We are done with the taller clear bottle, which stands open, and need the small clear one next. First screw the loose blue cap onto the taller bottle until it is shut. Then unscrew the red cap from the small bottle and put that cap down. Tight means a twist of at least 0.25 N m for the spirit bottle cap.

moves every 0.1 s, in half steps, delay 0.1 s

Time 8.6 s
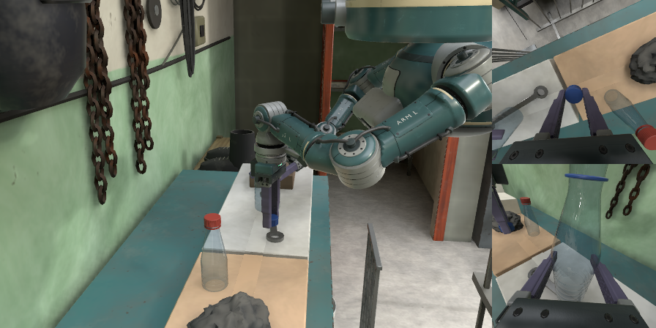C520 R509612529420537453450500586067e588558590 L512610476499600500466500406032e544560431

R537508423499518498500 L542390496501432497500e478438476
R522506425499518498500 L543390497501430497500e478430483
R514504438500516500500 L545394505501432497500e479422489
R505500455500514500500 L551406525499432498500e479422508
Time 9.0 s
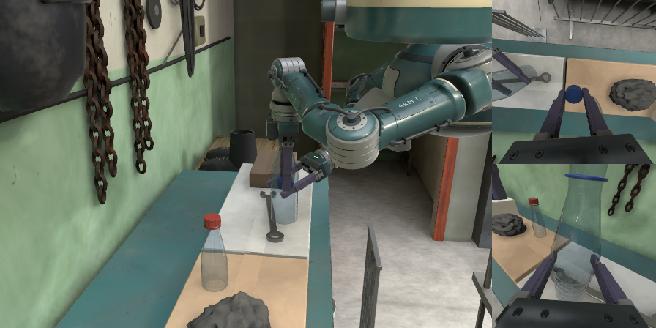C520 R516613514415538464461500592067e582566581 L521587475499600500515501401032e540546427

R502500468500512500500 L555422548501432497500e480422529
R502500485 L551450579501432497500e481428554
Re500502496 L537478599501432497500e487434574
L508494605502430499500e493446589
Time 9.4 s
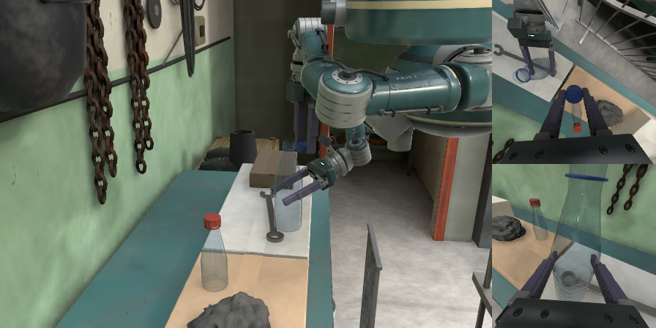C520 R517613508413538470467500594067e580569577 L531573487500600500559500420032e536531437

L479500600503430501500e500468589
L462500584503432501500e506488578
L460500564503434501500e508498570
L466502544501442502500e509500546
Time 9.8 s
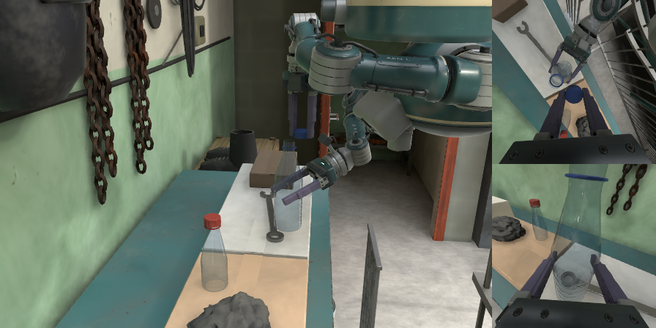C520 R517613508413538469467500594067e580569577 L528573505501600499591499458032e537527454

L474502530501456502500
L484502517501474502500
L495500508
hold
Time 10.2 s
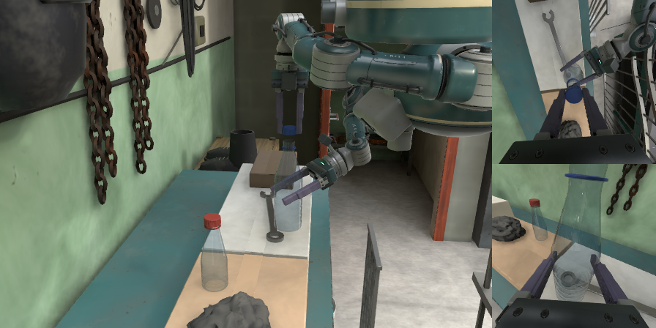C520 R517614509413538469467500594067e580569577 L523573511500600500599500484032e538526459

hold
L499504498508500498490
L499506498515500498500
L500508496523500495500
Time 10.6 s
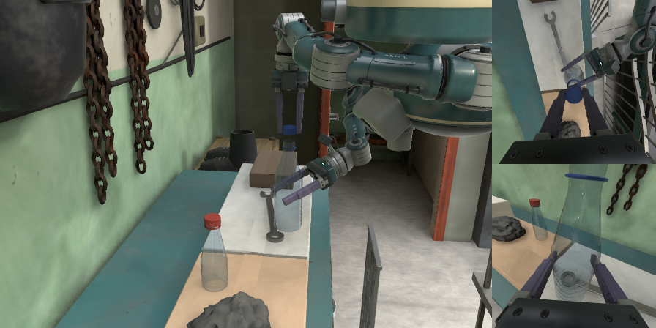C520 R517614508413538469467500594067e580569577 L523574511501600504599500484032e538528456

L500508496526500493500
L500508496525500494500
L501506497518500496500
L500508500511500498500
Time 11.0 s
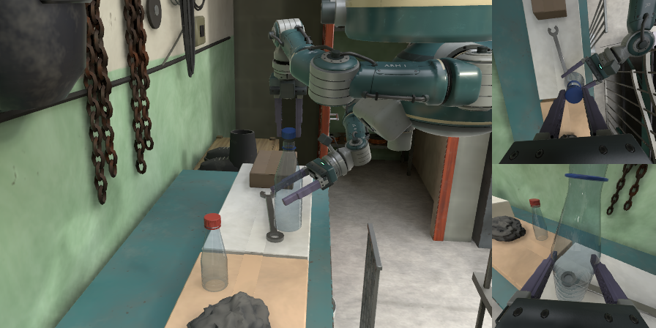C520 R517614508413538469467500594067e580569577 L523575510504598521599499483032e536533446

L500510500
L500512500502500499500
L499508503
L500504504
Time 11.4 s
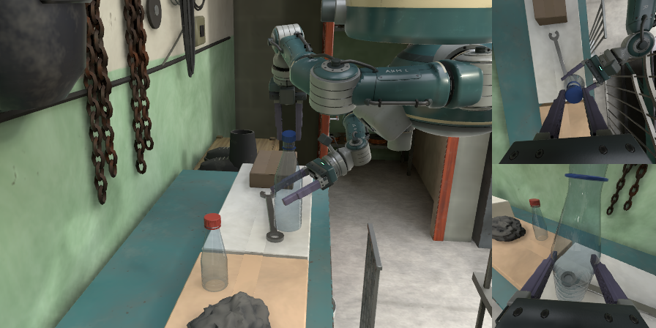C520 R517614508413538469467500594067e580569577 L523577510505597524599499483032e536535445

L501502506
L501502506498500501500
L501502506494500501500
L500502504486500504500
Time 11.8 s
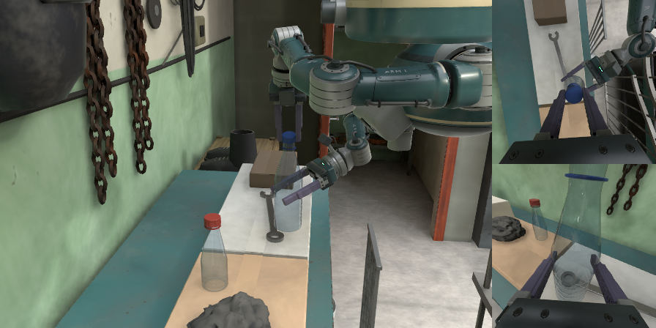C520 R517614508413538469467500594067e580569577 L523578511505597523599499483032e536534447

L499502503477500505500
L501502502475500506500
R500500500503500501500 L502504499477500505500
L501506497482500504500
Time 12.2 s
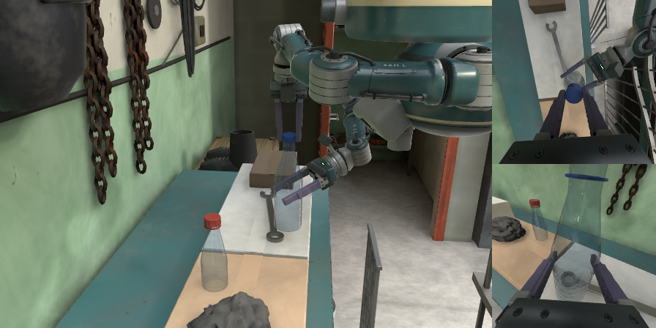C520 R517613509413537469467501594067e580569577 L524578511502600508599500484032e537531456

R499500498 L498506497488500503500
hold
hold
R500500500
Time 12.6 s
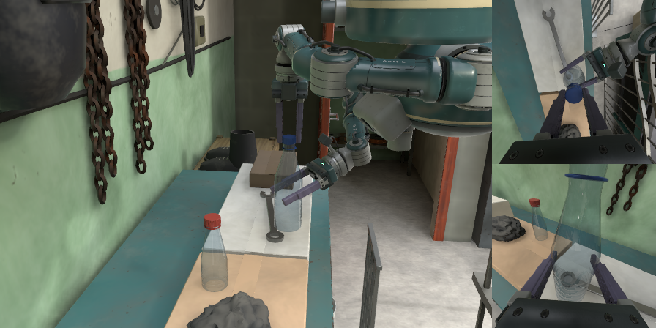C520 R516613508412538470467500594066e580569577 L523579511500600500599500484032e538530458

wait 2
L500508500
L500514500500508500500
L500510500500544500500
L503504501500584500500
